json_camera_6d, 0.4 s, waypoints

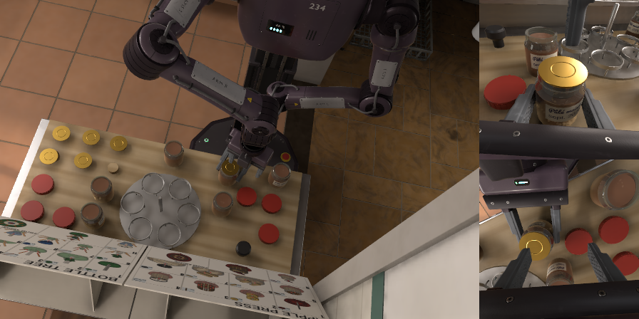R 16 18 1348, -13 42 90, 87 48 -10, 74. L -30 38 1428, -51 85 -10, -86 -50 11, 57. Base. Camera 2227, 13 -42 -90
{"right": {"position": [0.016, 0.018, 1.348], "rotation": [0.474, -0.768, 0.430, 0.871, 0.480, -0.104], "gripper": 0.074}, "left": {"position": [-0.030, 0.038, 1.428], "rotation": [-0.049, -0.140, -0.989, -0.859, -0.500, 0.113], "gripper": 0.057}, "base": [0.000, 0.000, 0.000]}

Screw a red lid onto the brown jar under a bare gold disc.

{"right": {"position": [0.043, 0.046, 1.360], "rotation": [-0.171, -0.898, 0.404, 0.977, -0.102, 0.187], "gripper": 0.074}, "left": {"position": [-0.031, 0.038, 1.428], "rotation": [-0.043, -0.136, -0.990, -0.858, -0.503, 0.106], "gripper": 0.044}, "base": [0.000, 0.000, 0.000]}
